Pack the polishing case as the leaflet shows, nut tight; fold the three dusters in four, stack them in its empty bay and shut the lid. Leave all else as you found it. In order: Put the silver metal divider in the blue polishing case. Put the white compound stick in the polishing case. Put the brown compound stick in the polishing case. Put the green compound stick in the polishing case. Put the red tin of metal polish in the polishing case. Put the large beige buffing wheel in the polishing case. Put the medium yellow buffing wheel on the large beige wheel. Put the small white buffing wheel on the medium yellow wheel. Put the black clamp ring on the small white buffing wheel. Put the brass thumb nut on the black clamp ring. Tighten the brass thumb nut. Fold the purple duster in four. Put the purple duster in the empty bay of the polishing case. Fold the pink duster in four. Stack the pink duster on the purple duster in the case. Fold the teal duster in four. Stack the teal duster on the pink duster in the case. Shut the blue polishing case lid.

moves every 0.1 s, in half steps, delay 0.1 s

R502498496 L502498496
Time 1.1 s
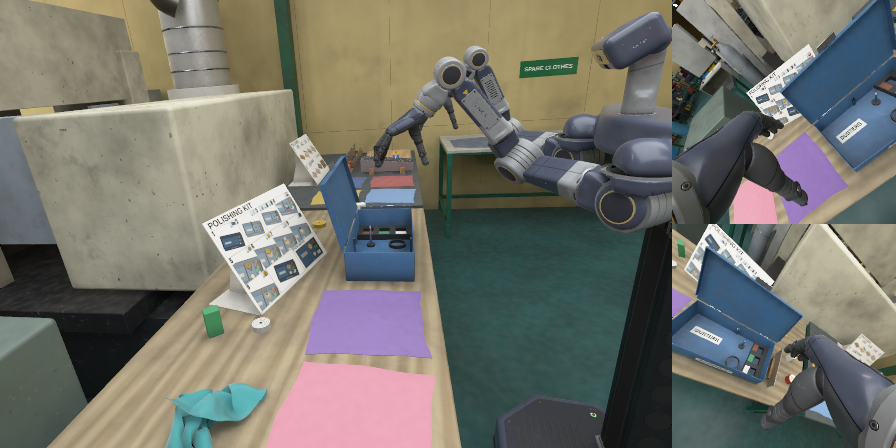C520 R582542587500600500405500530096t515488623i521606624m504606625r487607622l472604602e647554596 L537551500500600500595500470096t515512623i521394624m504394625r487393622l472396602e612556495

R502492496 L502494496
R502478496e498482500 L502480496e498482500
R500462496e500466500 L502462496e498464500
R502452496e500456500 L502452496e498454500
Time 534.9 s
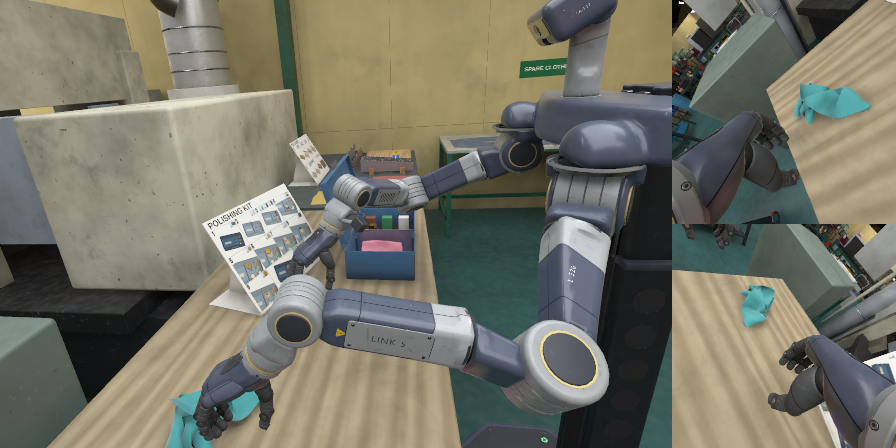C520 R476609445501600501405501468047t515516625i521577626m504578625r487578622l472580609e545578516 L453614360500600501598500482046t514484625i521423626m504422626r488422622l473420610e553580341

R491500491498502502500 L498498494498498502500
hold
hold
L502498502500500500500
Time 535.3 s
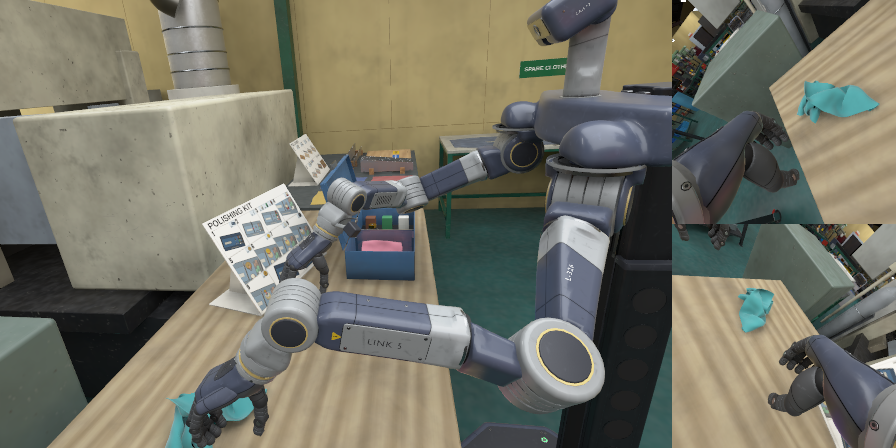C520 R473610442500600500405500469047t515516625i521577626m504578625r487578622l472580609e544578512 L452614358500600500598500483046t514484625i521423626m504422626r488422622l473420610e553580341

hold
hold
hold
hold
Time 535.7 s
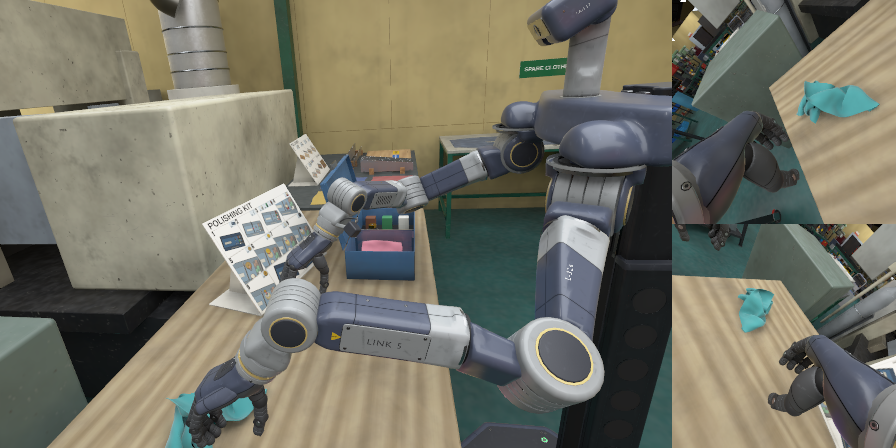C520 R474610442500600500405500469047t515516625i521577626m504578625r487578622l472580609e544578512 L452614358500600500598500483046t514484625i521423626m504422626r488422622l473420610e552580341

hold
R504498504 L504496502
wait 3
Lt501501500i500498500m500501499
Lt500507501i499491501m500510495r500506498l500501500
Lt500517501i497481501m501526479r500523488l502516497
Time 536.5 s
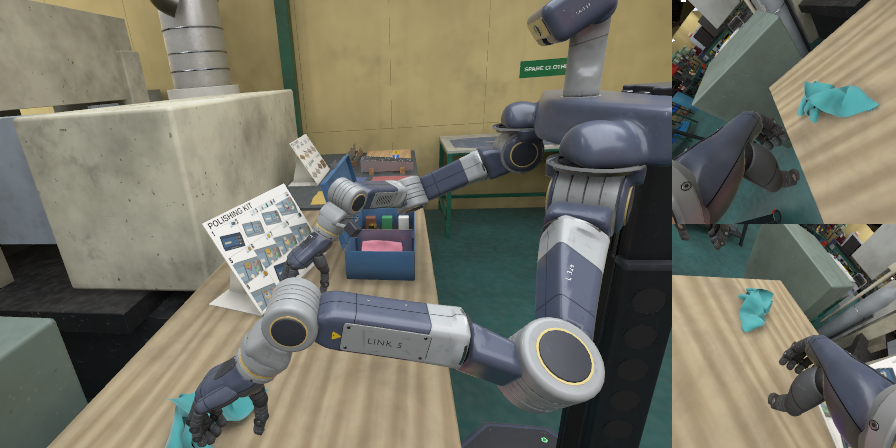C520 R474610442500600500405500469047t515516625i521577626m504578625r487578622l472580609e544578512 L452614358500600500598500483047t515484625i521422626m504423625r488422622l473420610e552580341

Lt500524499i495479499m502532460r502535468l506536482
Lt501521497i496481496m501521461r502530454l507539460
Lm501509473r502516461l503523457
Li499494498m501501488l501506469
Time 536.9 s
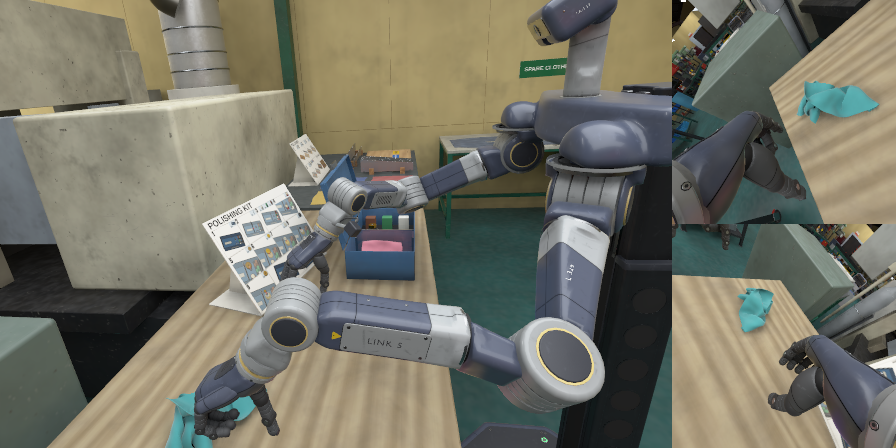C520 R474610442500600500405500469047t515516625i521577626m504578625r487578622l472580609e544578512 L452614358500600500598500483067t515508624i516398625m506455584r490459582l479460582e552580341

Lm501501493l500500490
Lt500501500m500500496r500500498l501500498
Lr500499496l500500498
Ll500500498
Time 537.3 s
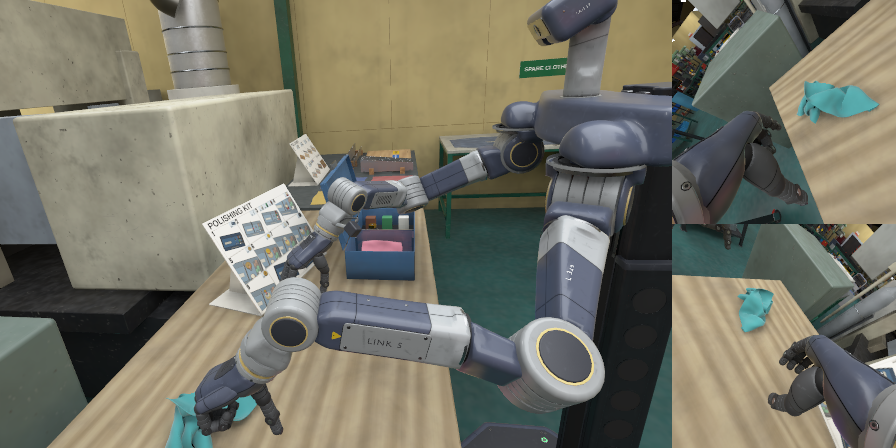C520 R474610442500600500405500469047t515516625i521577626m504578625r487578622l472580609e544578512 L452614358500600500598500483072t515512623i515394623m506456575r490460570l479461563e552580341

Ll500500498
Ll500500499
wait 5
R506500500500502500500t500501500i500499500m500498500r500499500l500499500 L503498508500504500500t500496501i500504501
R508502501500504500500 L505498514500510500500t500485502i500516502
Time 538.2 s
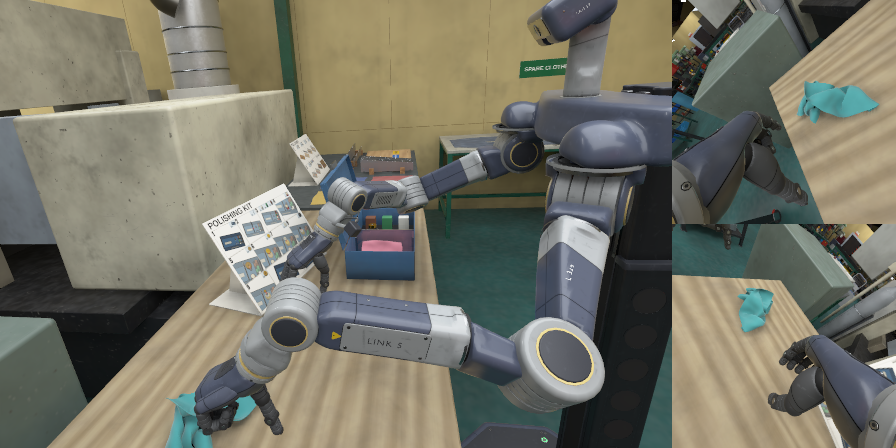C520 R474610442500600500405500469047t515516625i521577626m504578625r487578622l472580609e544578512 L452614358500600500598500482072t515512623i515394624m506456575r490460566l478461560e552580341

R510504499500506500500 L507498520500514500500t500483502i500518502
R512506499500506500500 L508498525500518500500i500514501
R516508499500508502500 L510498529500522500500t500491500i500511500
R518508499500510502500 L510500533500524500500t500491500i500511500
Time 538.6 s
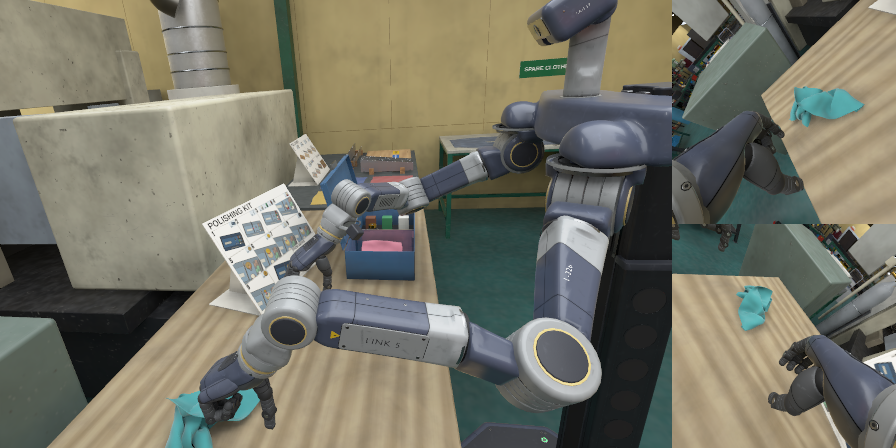C520 R476611442500600500404500473045t515517625i521576626m504576625r487577622l472579609e545579512 L453614362500600500596500471046t515496625i515413626m506456575r490460566l478461560e552580342

R518508499500510500500 L510500537500528500500t500490500i500511500
R518510497500510500500 L510500539500530500500t500490500i500504500
R520512495500512500500 L511500541500530500500t500492500i500504500e488496507
R520510495500512500500 L511500541500530500500t500495499i500510498m500500499r500500499l501500499e488494507
